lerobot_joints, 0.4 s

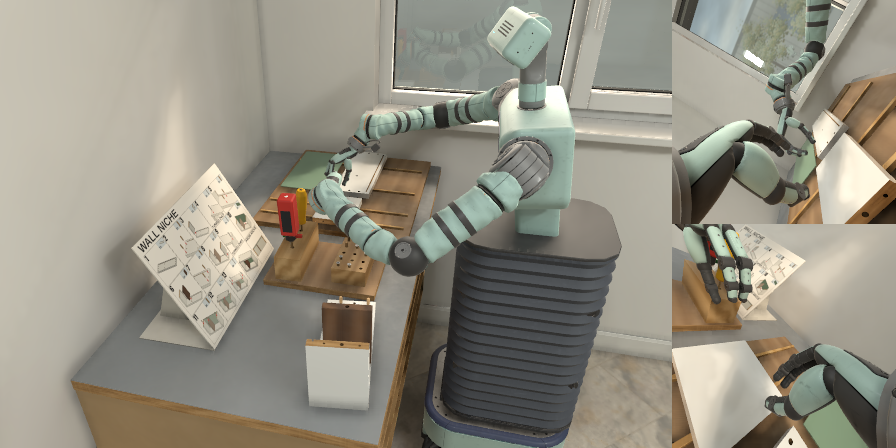R joints 53 49 -45 97 73 -61 49, 569 -119 100, 0 26 -97, 91 40 11, 20, tips 13 23 105, 20 55 106, 6 56 105. L joints 49 34 -33 85 121 -57 -54, 549 21 141, 24 -57 -79, 0 81 -59, 48, tips 12 -9 104, 20 -69 105, 6 -70 106. Torso joints 242. Base. Camera 173 1399 912, 22 -82 -52, -97 -25 -2
{"right_j1.pos": 53.2, "right_j2.pos": 48.8, "right_j3.pos": -45.0, "right_j4.pos": 97.4, "right_j5.pos": 73.1, "right_j6.pos": -60.7, "right_j7.pos": 48.6, "right_grip.pos": 24, "right_thumb_x.pos": 12.7, "right_thumb_y.pos": 23.2, "right_thumb_z.pos": 104.5, "right_index_x.pos": 20.4, "right_index_y.pos": 55.3, "right_index_z.pos": 105.6, "right_middle_x.pos": 5.7, "right_middle_y.pos": 55.8, "right_middle_z.pos": 104.9, "left_j1.pos": 48.6, "left_j2.pos": 33.9, "left_j3.pos": -32.5, "left_j4.pos": 84.7, "left_j5.pos": 121.3, "left_j6.pos": -57.0, "left_j7.pos": -54.3, "left_grip.pos": 59, "left_thumb_x.pos": 12.3, "left_thumb_y.pos": -9.0, "left_thumb_z.pos": 104.4, "left_index_x.pos": 19.7, "left_index_y.pos": -69.3, "left_index_z.pos": 105.3, "left_middle_x.pos": 5.6, "left_middle_y.pos": -69.6, "left_middle_z.pos": 105.7, "t1.pos": 242.1, "forward.pos": 0.0, "left.pos": 0.0, "turn_left.pos": 0.0}

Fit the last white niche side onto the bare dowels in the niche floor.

{"right_j1.pos": 53.0, "right_j2.pos": 48.6, "right_j3.pos": -45.1, "right_j4.pos": 97.4, "right_j5.pos": 72.7, "right_j6.pos": -60.5, "right_j7.pos": 48.5, "right_grip.pos": 24, "right_thumb_x.pos": 12.5, "right_thumb_y.pos": 23.3, "right_thumb_z.pos": 104.5, "right_index_x.pos": 20.4, "right_index_y.pos": 55.4, "right_index_z.pos": 105.6, "right_middle_x.pos": 5.7, "right_middle_y.pos": 55.9, "right_middle_z.pos": 104.9, "left_j1.pos": 45.4, "left_j2.pos": 30.2, "left_j3.pos": -32.0, "left_j4.pos": 79.6, "left_j5.pos": 121.6, "left_j6.pos": -57.9, "left_j7.pos": -61.5, "left_grip.pos": 60, "left_thumb_x.pos": 12.4, "left_thumb_y.pos": -8.8, "left_thumb_z.pos": 104.4, "left_index_x.pos": 19.6, "left_index_y.pos": -69.5, "left_index_z.pos": 105.3, "left_middle_x.pos": 5.6, "left_middle_y.pos": -69.6, "left_middle_z.pos": 105.6, "t1.pos": 242.2, "forward.pos": 0.0, "left.pos": 0.0, "turn_left.pos": 0.0}
